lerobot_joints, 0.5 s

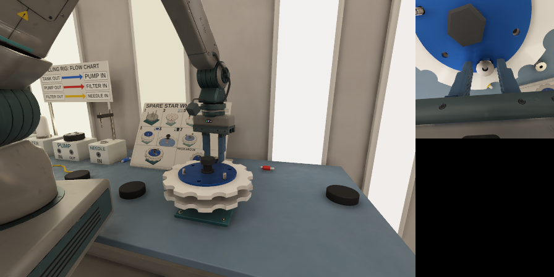R joints 84 30 32 117 -25 39 -2, 292 -375 988, 0 0 -100, 57 82 0, 35. Torso joints 600. Base. Camera -270 -328 1172, 97 -5 -23, -6 -100 -2
{"j1.pos": 84.1, "j2.pos": 30.3, "j3.pos": 31.6, "j4.pos": 117.4, "j5.pos": -24.9, "j6.pos": 38.9, "j7.pos": -1.6, "grip.pos": 32, "t1.pos": 599.7, "forward.pos": 0.0, "left.pos": 0.0, "turn_left.pos": 0.0}

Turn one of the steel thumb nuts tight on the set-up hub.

{"j1.pos": 97.4, "j2.pos": 36.6, "j3.pos": 49.5, "j4.pos": 117.4, "j5.pos": -40.2, "j6.pos": 44.4, "j7.pos": -58.0, "grip.pos": 32, "t1.pos": 599.8, "forward.pos": 0.0, "left.pos": 0.0, "turn_left.pos": 0.0}
